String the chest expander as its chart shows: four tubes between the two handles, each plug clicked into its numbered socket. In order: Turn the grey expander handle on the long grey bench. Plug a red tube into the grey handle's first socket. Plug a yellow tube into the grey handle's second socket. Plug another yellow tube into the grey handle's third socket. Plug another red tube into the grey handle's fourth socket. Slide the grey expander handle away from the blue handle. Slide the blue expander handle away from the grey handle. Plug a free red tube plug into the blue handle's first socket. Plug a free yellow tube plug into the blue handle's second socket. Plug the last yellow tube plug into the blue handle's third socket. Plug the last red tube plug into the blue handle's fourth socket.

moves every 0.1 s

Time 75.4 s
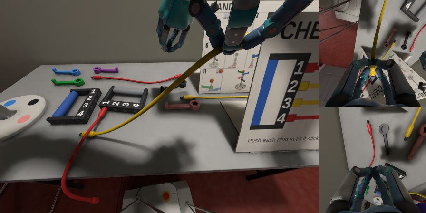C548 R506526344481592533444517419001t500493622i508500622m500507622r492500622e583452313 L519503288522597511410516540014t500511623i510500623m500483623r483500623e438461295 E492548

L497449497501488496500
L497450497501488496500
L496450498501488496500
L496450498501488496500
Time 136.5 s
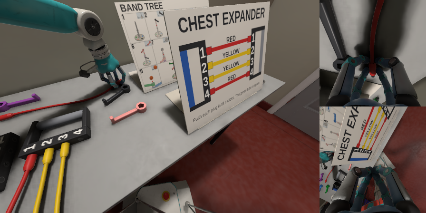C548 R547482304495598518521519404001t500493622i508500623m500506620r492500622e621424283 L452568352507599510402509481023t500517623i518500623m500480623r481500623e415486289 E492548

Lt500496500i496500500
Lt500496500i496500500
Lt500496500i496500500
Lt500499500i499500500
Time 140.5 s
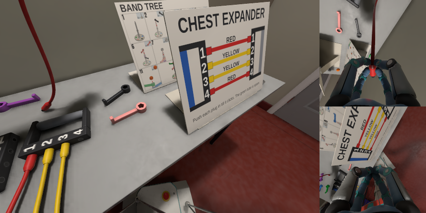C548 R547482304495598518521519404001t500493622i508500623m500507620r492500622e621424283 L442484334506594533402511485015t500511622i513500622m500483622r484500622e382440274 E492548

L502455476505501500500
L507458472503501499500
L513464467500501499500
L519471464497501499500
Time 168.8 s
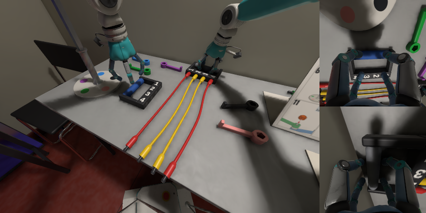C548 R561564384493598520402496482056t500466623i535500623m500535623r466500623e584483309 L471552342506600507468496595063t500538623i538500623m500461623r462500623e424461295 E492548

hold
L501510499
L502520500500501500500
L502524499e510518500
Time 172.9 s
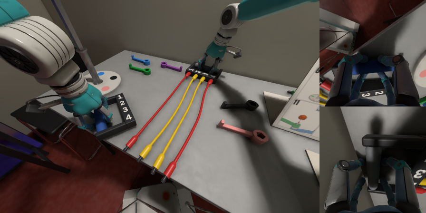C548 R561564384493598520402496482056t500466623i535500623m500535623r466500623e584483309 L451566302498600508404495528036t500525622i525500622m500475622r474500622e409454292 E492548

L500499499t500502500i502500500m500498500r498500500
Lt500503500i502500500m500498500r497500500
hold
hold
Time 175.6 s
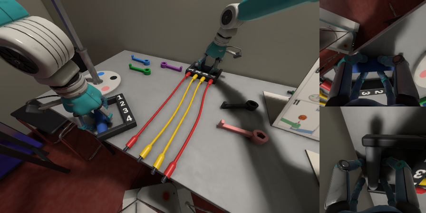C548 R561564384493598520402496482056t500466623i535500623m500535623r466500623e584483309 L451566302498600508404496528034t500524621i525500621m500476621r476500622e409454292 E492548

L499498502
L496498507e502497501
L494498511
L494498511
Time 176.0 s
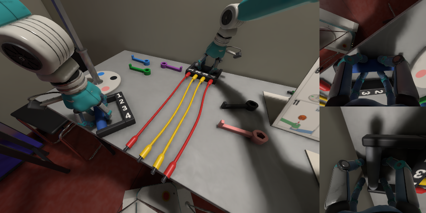C548 R561564384493598520402496482056t500466623i535500623m500535623r466500623e584483309 L450566306498600508404496528034t500524621i525500621m500476621r476500622e409454292 E492548

L496498508t500489496i483500493m500517493r518500492
Lt500501500i499500500m500501500r501500500
L500499500t500501500i501500500m500499500r499500500
Lt500502500i502500500m500498500r497500500
Lm500498500
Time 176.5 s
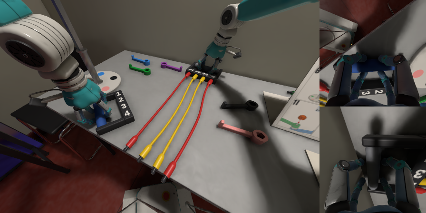C548 R561564384493598520402496482056t500466623i535500623m500535623r466500623e584483309 L449566308498600508404496528040t500527622i527500622m500473622r473500622e409453292 E492548

Lt500501500
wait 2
Lt500505500i505500500m500495500r494500500
Lt500508501i507500501m500493501r492500501
Li508500501m500493501
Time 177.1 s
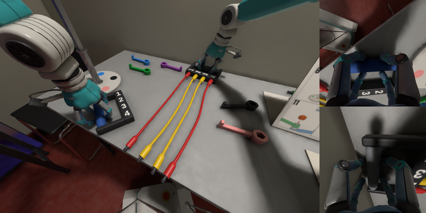C548 R561564384493598520402496482056t500466623i535500623m500535623r466500623e584483309 L449566307498600508404496528051t500533622i532500622m500468623r467500623e409454292 E492548

Lt500503501i504500501m500496501r497500501
Lm500499500
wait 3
R500486499 L500487499
R499474498t500504500i495500500m500496500r504500500 L499476499501501500500t500496500i496500500m500504500r505500500
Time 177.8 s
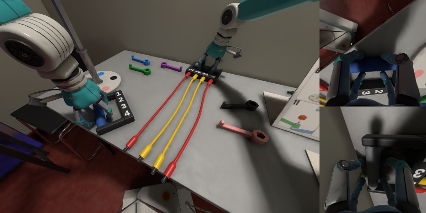C548 R561562384493598520402496482056t500466623i535500623m500535623r466500623e585481309 L449564307498600508404496528055t500534623i535500623m500466623r465500623e409452291 E492548

R495468492501497500500t500505500m500495500r505500500e521472502 L496472500502505500500t500495500i495500500
R488472483502493499500t500504500 L492476501502511499500m500504500r505500500
R477477471503487498500t500506498i490500497m500491498r509500498 L486483504504519498500t500495500i495500500m500504500r505500500e478490489
R467483459505482497500t500501500i499500500m500499500r501500500 L481491506506525498500t500496500i495500500m500504500r505500500e469500486
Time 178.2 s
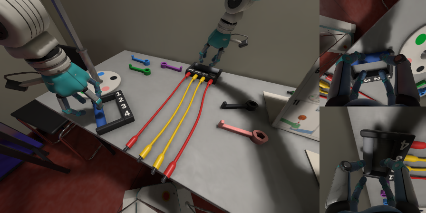C548 R555551378492597522404499471045t500471623i529500623m500529623r471500623e595469309 L445555309501599512410496543045t500529623i530500623m500470623r471500623e402444288 E492548

R462485451505479497500t500499500 L478496507506528498500t500495500i495500500m500504500r505500500e466506484
R460485449505478497500t500498501 L479497506507529497500t500496500i495500500m500504500r505500500e469503483
R461487450505478497500 L481497506507527497500t500496500i495500500m500504500r505500500e474503484
R460487450505478497500i501500500 L483498505506523497500t500496500i495500500m500504500r505500500e479503486
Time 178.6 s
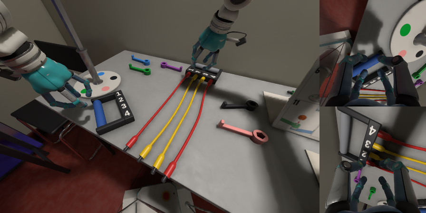C548 R539545357489595528418507443046t500470623i529500623m500529623r471500623e599459308 L437554312512598518434494575036t500523623i525500623m500474623r476500623e389445281 E492548

R460488450506478496500 L487498505505517498500t500496500i495500500m500504500r506500500e481504487
R460492449506477496500 L491498503503512499500t500496500i495500500m500504500r506500500e486506490
R460495449503477497500 L495498501t500496500i495500500m500504500r506500500
R461497451501477498500 L499498500501502500500t500496500i495500500m500504500r506500500
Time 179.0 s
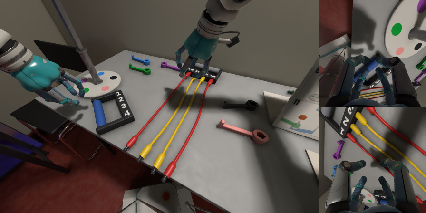C548 R522542336484594531442516420046t500470623i530500623m500529623r471500623e593456311 L433553313518596520449492586026t500519623i519500623m500479623r483500624e384447277 E492548

R460500451499477499500 Lt500496500i495500500m500504500r506500499
R460503451497477499500 Lt500496500i495500500m500504500r506500499
R460506451497477499500 L500499499t500495500i495500500m500504500r506500500
R461508451497477499500 Lt500495500i495500500m500504500r505500500
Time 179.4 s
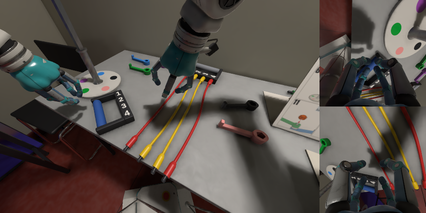C548 R504544315477595521473515405046t500470623i530500623m500529623r471500623e579459314 L433553313518596520450492586017t500514623i514500623m500483623r489500623e383447277 E492548

R461509452497478499500 Lt500495500i495500500m500505500r505500500
R462509453497478499500 Lt500495500i494500500m500505500r506500500
R464509454497479499500 Lt500495500i494500500m500505500r505500500
R467508459497481499500 Lt500495500i494500500m500505500r505500500
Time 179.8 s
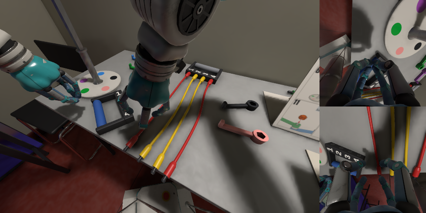C548 R488548294474596509506511401046t500470623i530500623m500529623r471500623e561463314 L433554313518596520449492586007t500509624i508500624m500488623r493500624e384447277 E492548

R475506469498485499500 Lt500494499i494500499m500505500r504500499
R483503479499490500500 Lm500505500
R492501489499495500500 Lm500506499
Lm500507499
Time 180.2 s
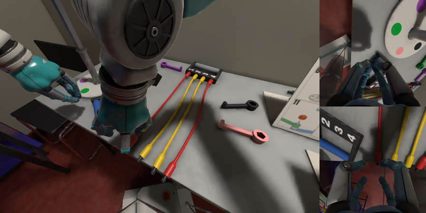C548 R479550284474597503522509403046t500470623i530500623m500529623r471500623e551466312 L433553313518596520449492586003t500508625i507500625m500491624r494500625e384447277 E492548

Lt500493496i491500495m500507496r509500495
Li490500495
R501500500t500504500i495500500m500497500r504500500 Lt500493496
R502507503497501495500t500505500m500496500
R503515506494501490500m500496500r504500500 Li491500496
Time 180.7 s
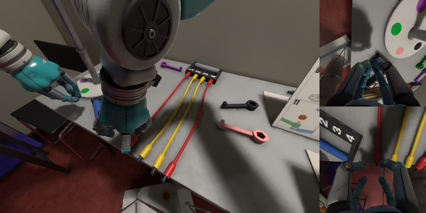C548 R480552285477597501522506403041t500473623i527500623m500528623r473500623e551466311 L433553313518596520450492586002t500507624i506500625m500492624r494500625e383447277 E492548

R503520508492501487500t500503499i495500498m500495499r505500499 Lr508500496
R504522508491501487500t500509497i487500495m500487496r513500496e486513494 Lt500494497i492500496
R503521505494501492500t500500501i500500501m500499500r501500500e491513495
R502517501t500498501i503500501m500502501r497500501 Lr507500496
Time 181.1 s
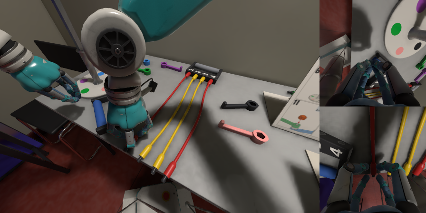C548 R482562288493599490520492402026t500480622i518500621m500519621r481500621e546471309 L433554313518596520449492586002t500507624i506500625m500492624r494500625e384447277 E492548

R501510499r494500502
hold
R500499500500500500500
hold
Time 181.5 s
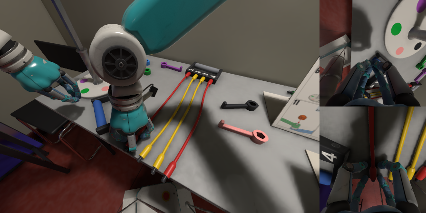C548 R482565288493599490520491402036t500475623i524500623m500524623r476500623e545474309 L433554313518596520449492586002t500507624i506500625m500492624r494500624e384447277 E492548

Lr507500496
Lt500495497i493500496
R500501499
R500503499
R500505499 Li493500496r506500496
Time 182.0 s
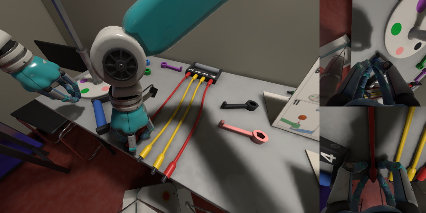C548 R482565288493599490520491402036t500475623i525500623m500524623r476500623e545474309 L433554313518596520449492586002t500508624i506500625m500492624r494500624e384447277 E492548

R500505499 Lt500495497
R500499499
hold
Lt500495497
hold
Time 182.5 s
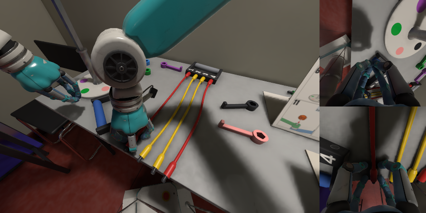C548 R482566288493599490520492402035t500476623i524500623m500524623r476500623e545475309 L433554313518596520449492586002t500508624i506500624m500492623r494500624e383447277 E492548

hold
Li494500496
Lr506500497
R501499498 Lt500496497
R501500498t500502500i499500500m500498500r502500500
Rt500504500i496500500m500496500r504500500
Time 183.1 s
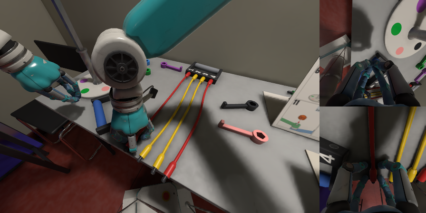C548 R482566288493599490520492402034t500476623i524500623m500524623r476500623e545475309 L433554313518596520449492586002t500508623i506500624m500492623r494500624e384447277 E492548

R501501499t500505500r505500500
Rt500504500m500496500r505500500
Rt500504500i496500500m500496500r505500500
Rt500504500m500496500r505500500 Lr505500497
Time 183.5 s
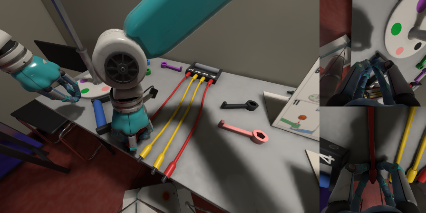C548 R482566288493599490520492402025t500482623i520500623m500520623r481500623e545475309 L433554313518596520449492586003t500508623i506500624m500492623r494500624e384447277 E492548

Rt500504501i496500501m500501500r500500499
Rt500504501i496500501m500501500r499500500
Rt500504501i496500501
Rt500505500i495500500 Li494500497
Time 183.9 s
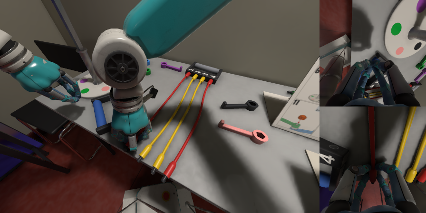C548 R482566288493599490520492402022t500486624i516500624m500521623r480500623e545475309 L433554313518596520449492586002t500508623i506500624m500492623r494500623e383447277 E492548

Rt500503498i495500498m500495498r504500498
Rt500514492i481500489m500480490r520500490
Rt500522485i469500478m500468480r532500480
Rt500526482i465500472m500465475r535500475
hold
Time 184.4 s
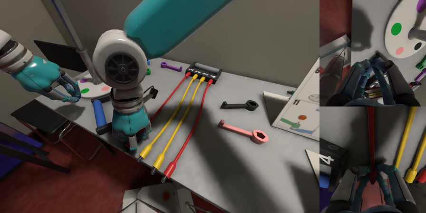C548 R482566288493599490520491402015t500489622i513500622m500517622r484500622e545475309 L433554313518596520449492586002t500508623i506500624m500492623r494500623e383447277 E492548

Lm500505497
hold
hold
Lt500496498
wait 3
R500500499
hold
Li495500497
hold
hold
R500490500
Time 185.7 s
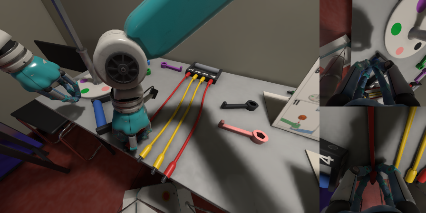C548 R482566288493599490520491402015t500489622i513500622m500517622r484500622e546475309 L433554313518596520449492586003t500508623i506500623m500492623r494500623e383447277 E492548

R500480503502501501500
R500470512505503504500t500522485i469500477m500469479r530500479 Lt500497497r504500497
R501466523508506506500t500517489i475500483m500475485r524500485 L500500499
R499475537508510506500 L498507500500500498500
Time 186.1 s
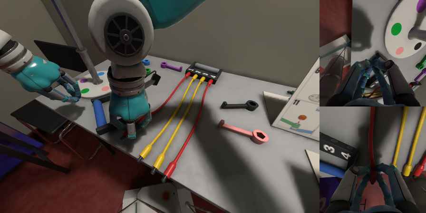C548 R482555293488599497516499401015t500489622i514500622m500517622r484500622e550467311 L433554313518596520449492586003t500508622i506500623m500492623r494500623e383447277 E492548

R497487548506514505500 L496516500500501496500
R495496555504515504500e509500502 L496520500500501496500t500503500i500500501m500502500r498500501
R494501557503515503500e503505500 L497520500500500497500t500502500m500504500r499500501
R495504555501516503500e499511499 L499517500500500498500
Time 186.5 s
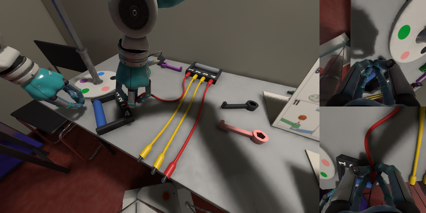C548 R480553316482598507494506400016t500489622i514500622m500517622r484500622e554466312 L432562313524595520450495586006t500510622i507500624m500491624r492500624e383454277 E492548

R495505552500515502500t500519488i473500482m500473484r526500484e495515497 L500514500i499500499m500505499
R496508546498512501500t500518489i474500483m500475485r524500485e492519495 Lt500500501i499500499
R496511537496509500500t500519488i473500482m500473484r526500484e486521493 L501501499t500499501
R498515524497506500500t500521486i470500478m500470480r529500480 Lt500499498i493500495m500510494r505500495
